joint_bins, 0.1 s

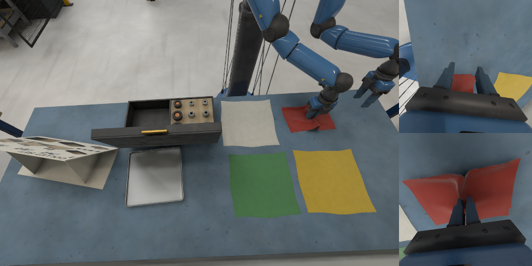R joints -47 36 43 0 -79 47, 461 184 26, 1 0 -100, 1 100 0, 10. L joints 26 3 106 4 -101 -117, 451 378 107, 17 0 -99, 98 -4 17, 50. Torso joints 802. Base. Camera 896 -363 788, -46 0 -89, 8 100 -4

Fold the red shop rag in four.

128 124 144 127 118 126 15 128 128 128 128 128 128 135 128 128 128 128
